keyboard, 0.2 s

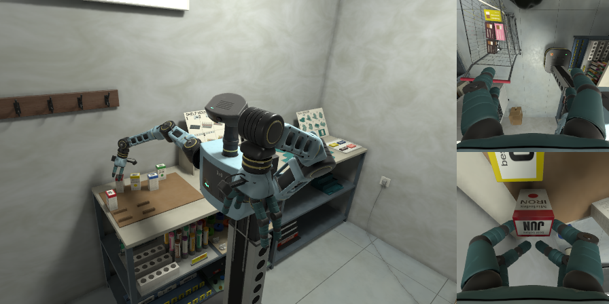R -621 856 1487, -30 95 -6, 21 0 -98, 49, tips 18 -32 130, 19 34 131, -19 12 126, -19 -10 126. L 72 388 504, 0 100 0, -61 0 79, 112, tips 19 66 131, 19 -66 131, -19 -66 131, -19 66 131. Base. Camera 969, 3 40 91, 100 -6 0

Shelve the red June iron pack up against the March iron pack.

R> r1 x15 thumb 0 1 0 index 0 -1 -1 middle 0 -1 0 ring 0 1 0
